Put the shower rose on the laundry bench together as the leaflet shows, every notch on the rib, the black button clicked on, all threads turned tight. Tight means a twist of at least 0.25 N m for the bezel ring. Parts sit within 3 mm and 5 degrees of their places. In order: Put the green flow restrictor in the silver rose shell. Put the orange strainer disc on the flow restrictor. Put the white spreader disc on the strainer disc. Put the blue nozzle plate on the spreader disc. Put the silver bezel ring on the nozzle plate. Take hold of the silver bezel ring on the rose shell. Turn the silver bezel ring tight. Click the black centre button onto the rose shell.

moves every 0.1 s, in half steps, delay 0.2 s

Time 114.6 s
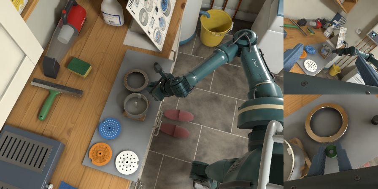C566 R497755374449578537559500581023e587708396 L477692233482507598589458520110e530749173

R473454430500484500500e437524486
R469478419500480500500e429530479
R472492423500482500500e435530477
R479498438500486500500
R487498465500492500500
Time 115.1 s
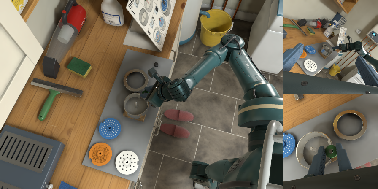C566 R491739357445578530547500588023e573713393 L477692233482507598589458520110e530749173

R495500488
hold
hold
hold
hold
R491502504
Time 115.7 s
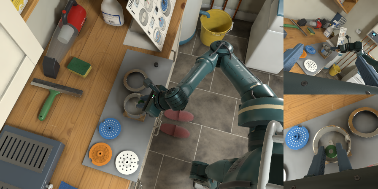C566 R488739349443578526541500591023e566717390 L477692233482507598589458520110e530749173

R482504508
R479504509
R478506511
R482506508499500502500
R488504505
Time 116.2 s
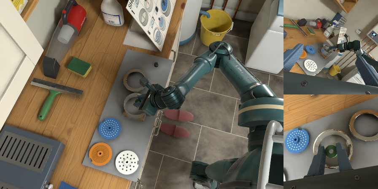C566 R484740350443578526541500591023e565717390 L477692233482507598588458520110e530749173

R494502503
R497500501
hold
hold
hold
R500502500
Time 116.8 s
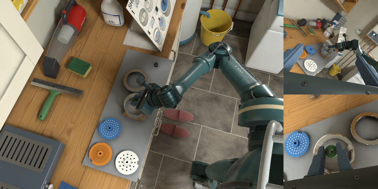C566 R482741351442578526541500591023e564717389 L477692233482507598589458520110e530749173

R500506500
R500506500
R500506500
R500506500
R500506500
R500506500
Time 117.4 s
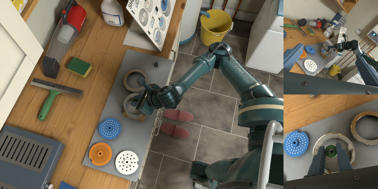C566 R482742351442578526541500591023e565718389 L477692233482507598589458520110e530749173

R500508500
R500508500
R500510500
R500512500
R500512500
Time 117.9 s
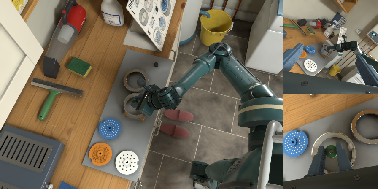C566 R482744351442578526541500591023e565718389 L477692233482507598589458520110e530749173

R500510500
R500510500
R500510500
R500510500
R500512500
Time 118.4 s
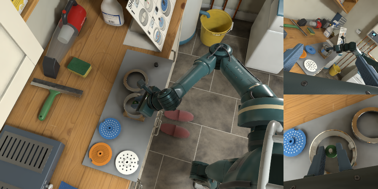C566 R482747351442578526541500591023e566719389 L477692233482507598589458520110e530749173

R500512500
R500512500
R500510500
R500510500
R500512500
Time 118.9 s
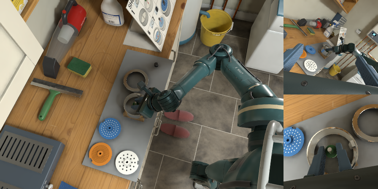C566 R482750351442578526541500591023e567720389 L477692233482507598589458520110e530749173

R500512500
R500510500
R500510500
R500510500
R500510500
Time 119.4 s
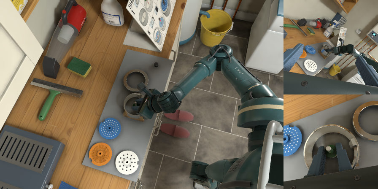C566 R482753351443578526541500591023e567721389 L477692233482507598589458520110e530749173

R500510500
R500508500
hold
R499500502500500500500
hold
hold
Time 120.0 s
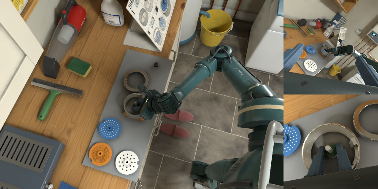C566 R482754351442577526541500591023e568722389 L477692233482507598589458520110e530749173

hold
hold
R500502500500500500511
hold
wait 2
R500498500
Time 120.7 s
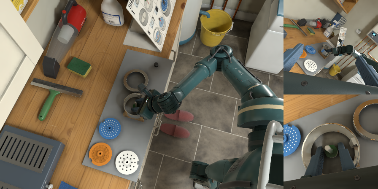C566 R482755352442577526541500591034e568722389 L477692233482507598589458520110e530749173

R500486500
R500468500
R498450499
R497438498500496500536
R489444487500484500500
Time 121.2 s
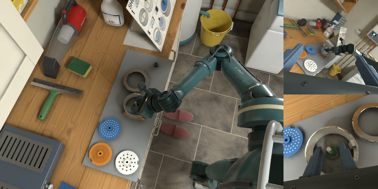C566 R482750352442577526541500591034e567721389 L477692233482507598589458520110e530749173

R479460477501470498500
R466482463499452497500
R456498451499438497500
R455506445500430496500
R453510444500426496500
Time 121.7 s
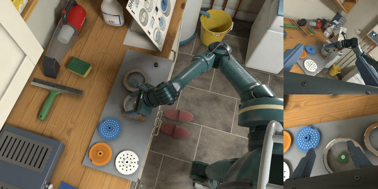C566 R476739345438578509514500599070e564717389 L477692233482507598589458520110e530749173

R455510445499426497500
R457510446499428497500
R458508447501428498500
R460508448501428498500
R462510449503428499500
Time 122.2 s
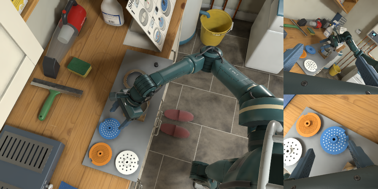C566 R464742330449580469448500586070e556718385 L477692233482507598589458520110e530749173

R461510451503426499500
R462508454503428499500
R462508454504430500500
R468508459504438500500
R475508470503452502500
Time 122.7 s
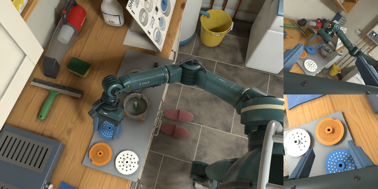C566 R453744317481582446406501533070e536717371 L477692233482507598588458520110e530749172

R484504484502470501500
hold
hold
hold
R499514490500500500467
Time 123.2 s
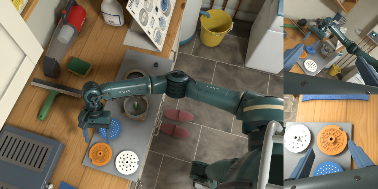C566 R448745311499583444400500503070e523711355 L477692233482507598589458520110e530749172

R498528478
R499542470
R498548467
R499548470
R500538475
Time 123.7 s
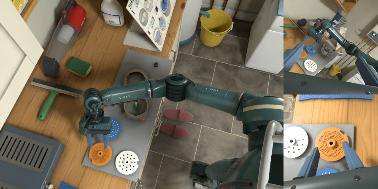C566 R448752306499583444400500503044e522713353 L477692233482507598589458520110e530749173

R501528487
R499518493
R499508497
hold
hold
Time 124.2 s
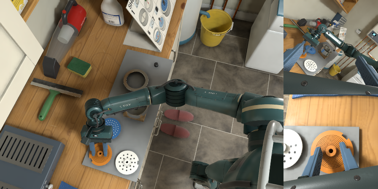C566 R448760301499583444400500503037e522717350 L477692233482507598589458520110e530749173

R500500500500500500463
hold
hold
hold
hold
hold
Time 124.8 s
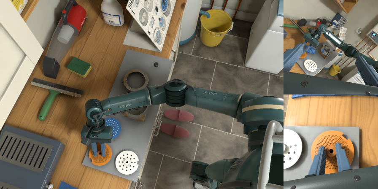C566 R448760301499583444400500503020e522718349 L477692233482507598589458520110e530749173

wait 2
R501490503500506500500
R506478506502512501500
R513472514502526501500
R522472522500542500500
R530472528498556499500
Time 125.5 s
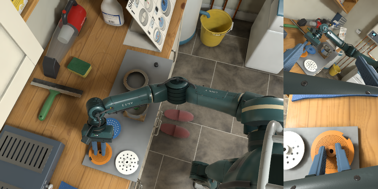C566 R449757302494583445400499510020e524718352 L477692233482507598589458520110e530749173

R535476531498564499500
R536478534500566500500
R538478535500566500500
R537478537498568499500e547502542
R539478537498570499500
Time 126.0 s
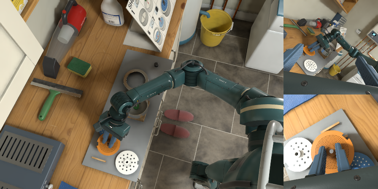C566 R457750311465583457421499561020e538720371 L477692233482507598589458520110e530749173

R540478538500570500500
R539476540500570500500
R541478541498570499500
R541478541499570497500
R543480542501568498500
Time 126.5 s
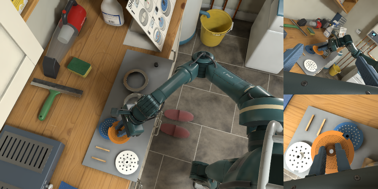C566 R468744321445583486475500597020e549720380 L477692233482507598589458520110e530749173

R544482540501568498500
R546488541501570498500e487490495
R547492540501570498500e482470499
R549496539500570500500e484458505
R548500538501566498500e485456506
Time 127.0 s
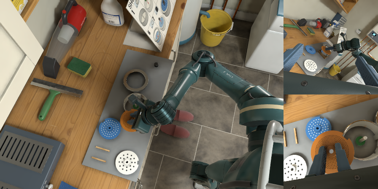C566 R480739332448583521538500592020e548718381 L477692233482507598589458520110e530749173

R540502531499554497500e490460506
R530500524499542497500e491462504
R518500512501524498500
R505500503
hold
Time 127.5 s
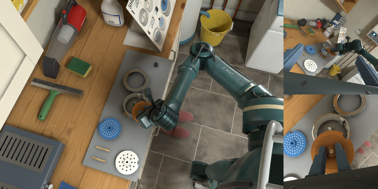C566 R491739341465583544578500562020e545707382 L477692233482507598589458520110e530750173

hold
R492502510e507488508
R482502520498502499500e508472511
R475502529e511472513
R471504536499502502500e516474516
R473504536e513484510
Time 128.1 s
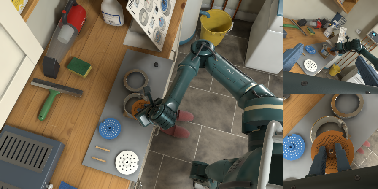C566 R490739343466583544579499561020e546704383 L477692233482507598589458520110e530749173

R478504527e510492508
R486504517500500500500e503498502
R490502510
hold
R499500502
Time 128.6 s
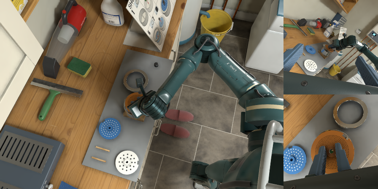C566 R483740351466583545580500560020e548700386 L477692233482507598588458520110e530750173

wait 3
R500502500
R500504500
R500506500
R500506500
R500506500
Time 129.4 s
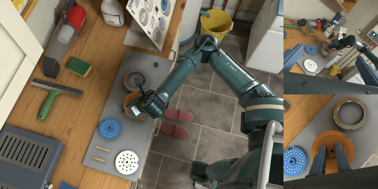C566 R483741352466583545580500560020e549701386 L477692233482507598589458520110e530749173

R500508500
R500508500
R501510498
R500508500
R500510500
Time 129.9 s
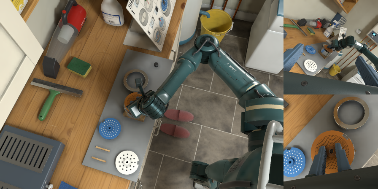C566 R482743352466583545580500560020e549701386 L477692233482507598589458520110e530749173

R500510500
R502510501
R500510500
R500510500
R501510498
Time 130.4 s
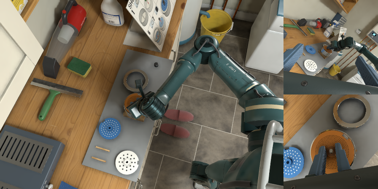C566 R483745352466583545580500560020e549702386 L477692233482507598588458520110e530749173

R500510500
R500510500
R500510500
R500510500
R500510500
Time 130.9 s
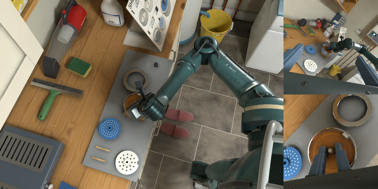C566 R483748352466583545580500560020e549704385 L477692233482507598589458520110e530749173

R500510500
R500510500
R500510500
R501510498
hold
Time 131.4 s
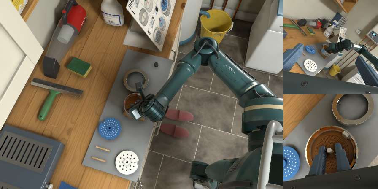C566 R483751352466583545580500560020e549705385 L477692233482507598589458520110e530749173

hold
hold
R500500500500500500500
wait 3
R500500500500500500512
hold
hold
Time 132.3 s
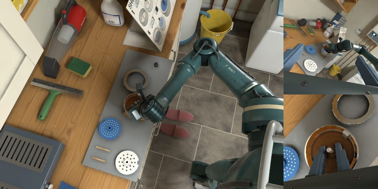C566 R482752352466583545580500560020e549705385 L477692233482507598588458520110e530749173

hold
R500496500
R500482500498500499500
R501464498
R502450492500498500500
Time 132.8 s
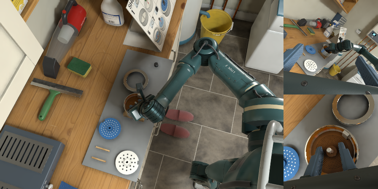C566 R483751352466583545580500560032e549705385 L477692233482507598589458520110e530749173

R501450478502492501538
R501468453503486502500
R502486430505480503500
R505504413505474503500e459496470
R504512402504470505500e453484465
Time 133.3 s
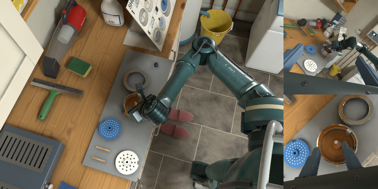C566 R483741344462582543575500566049e546702384 L477692233482507598589458520110e530749173

R504514397505470507500e450492458
R504516397505470507500e448488453
R506516398504468505500e449488447
R506514398503468506500e451486441
R505516400502470505500e453482440
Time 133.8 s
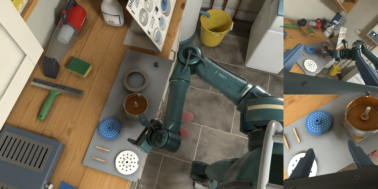C566 R484744317447577534554500584070e533699373 L477692233482507598589458520110e530749173

R503514408502474505500e459488438
R503510424502478505500
R505508446501484503500
R503504474500492500500
hold
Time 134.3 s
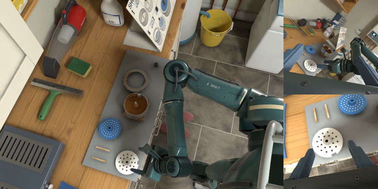C566 R486747293436573522531499595070e522697357 L477692233482507598589458520110e530749172

hold
R488510505499500502467
R473522508
R461532513
R458536513
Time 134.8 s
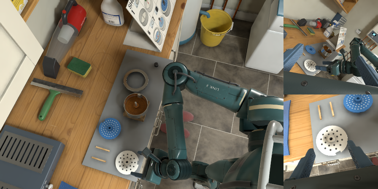C566 R484749292435573520529500596064e521698355 L477692233482507598589458520110e530749173

R464536512
R471532507
R482526504
R492518502
hold
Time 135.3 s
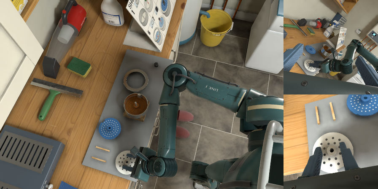C566 R474758294435573520530500595037e522702356 L477692233482507598589458520110e530749173

hold
hold
R501500498500500500463
hold
R500500500
hold
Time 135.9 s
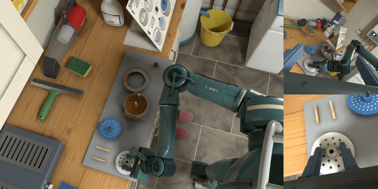C566 R474760295435573520529500596033e522703356 L477692233482507598589458520110e530749173

hold
hold
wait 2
R500488504500498500500
R502476513500494500500
R505466528500484500500e524466548
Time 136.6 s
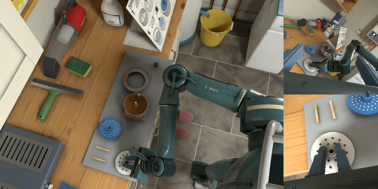C566 R474760295435573520529500596020e522703356 L477692233482507598589458520110e530749173

R509460546500474500500
R512458564500464500500
R517460573498458499500
R517462576498456499500
R517462576500454500500e624470585
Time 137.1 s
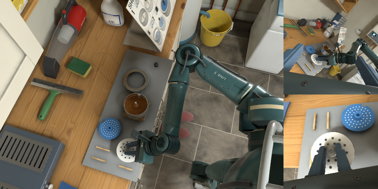C566 R476749307432573505506500600020e532695372 L477692233482507598589458520110e530749173

R518464579500454500500e631470573
R521468578500454500500e626480554
R518478574500456500500e603488532
R517488569500460500500e583498519
R516494566500462500500e570506514
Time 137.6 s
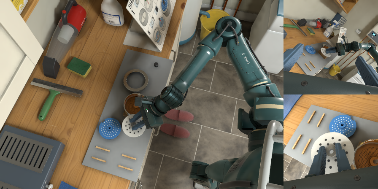C566 R481740328436573476464500593020e566688394 L477692233482507598589458520110e530749173

R518496567500460500500
R519500568500460500500
R521502573500456500500
R521500578500454500500
R519500568500458500500
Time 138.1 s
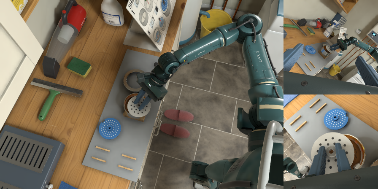C566 R486739348449573455434500575020e584689398 L477692233482507598589458520110e530750172

R517500553499468502500
R508498527501482503500
hold
hold
hold
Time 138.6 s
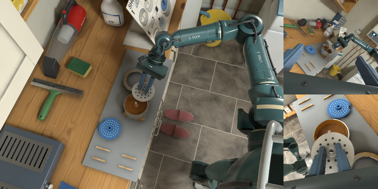C566 R490739362463573442415500553020e586691398 L477692233482507598589458520110e530750172

hold
R494502490
R485502478
R479504468
R475504463500498500500
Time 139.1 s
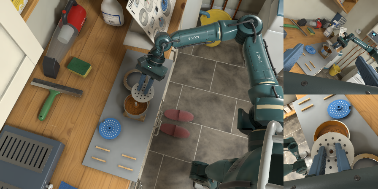C566 R489739360463573442415500553020e585691398 L477692233482507598589458520110e530750172

R476504466
R479504472
R487504479
R492502486
hold
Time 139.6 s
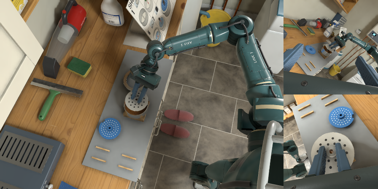C566 R483740351464573442415500552020e577690397 L477692233482507598588458520110e530750172

hold
hold
R500502500
R500504500
R500506500
R500506500
